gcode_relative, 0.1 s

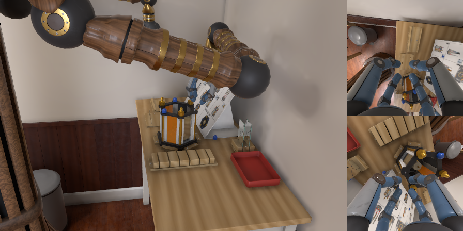R 673 -46 217, -8 21 -97, 12 97 20, 33, tips 0 -26 179, 27 0 179, 0 27 179, -26 0 178. L 678 345 301, 0 -1 -100, 92 40 0, 39, tips 0 29 179, 29 0 179, 0 -29 179, -29 0 178. Camera -123 -893 694, 55 71 -44, 80 -60 3

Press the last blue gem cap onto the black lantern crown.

T1 G91 G1 X3.9 Y-18.6 Z-14.7 A2.4 B0.2 C1.6 S33.3
T2 G91 G1 X-0.3 Y0.2 Z0.1 A0.0 B0.0 C0.0 S39.1
